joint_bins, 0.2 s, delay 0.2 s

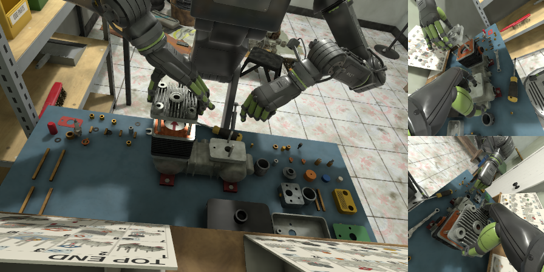R joints 74 55 -70 109 103 -67 -46, 437 -153 256, 14 -1 -99, -3 100 -1, 96, tips 17 -6 124, 21 107 121, 3 106 124, -14 105 120, -38 122 87. L joints 40 40 -46 124 67 -77 -8, 370 73 182, 0 0 -100, -31 95 0, 39, tips 15 -10 124, 15 -84 125, 7 -43 74, -10 -40 66, -21 -39 60. Torso joints 458. Base. Camera 892 -154 662, -66 13 -74, -1 98 18

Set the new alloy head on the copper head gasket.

128 128 128 128 128 128 128 222 128 128 128 128 128 128 128 128 128 128 128 128 128 128 128 128 128 128 128 128 128 128 104 128 128 128 128 128 128 128 128 128 128 128 128 128 128 128 128 128 128 128
